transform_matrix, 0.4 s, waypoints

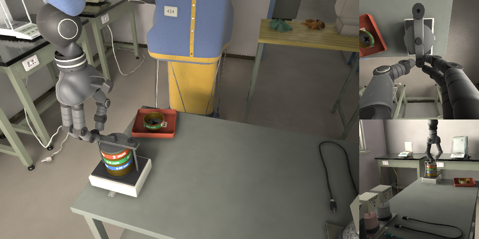R 890 -60 169, 0 1 -100, 99 -15 0, 15, tips 0 -20 177, 15 17 178, -15 18 178. Base. Camera 1289 267 580, -75 -19 -63, -24 97 -1
matrix: 0.150 0.989 -0.004 0.890 0.989 -0.150 0.006 -0.060 0.005 -0.005 -1.000 0.169; gripper: 0.015; thumb: 0.000 -0.020 0.177; index: 0.015 0.017 0.178; middle: -0.015 0.018 0.178
base: 0.000 0.000 0.000

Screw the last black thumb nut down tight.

matrix: -0.119 0.993 0.002 0.889 0.993 0.119 0.005 -0.061 0.005 0.003 -1.000 0.171; gripper: 0.032; thumb: 0.000 -0.028 0.177; index: 0.015 0.028 0.178; middle: -0.015 0.027 0.178
